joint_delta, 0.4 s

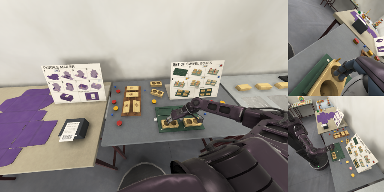R joints 4 78 -37 101 114 -46 -83, 333 -315 48, 3 0 -100, 24 97 1, 67, tips 13 0 105, 19 79 106, 5 79 106, -8 34 54, -18 33 48. Torso joints 708. Base. Camera 124 -30 646, 62 -22 -76, -33 -94 0

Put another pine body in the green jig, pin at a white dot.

R534547520550459561724503t500498500i500501500m500500500r500500501l500500501 B500500500
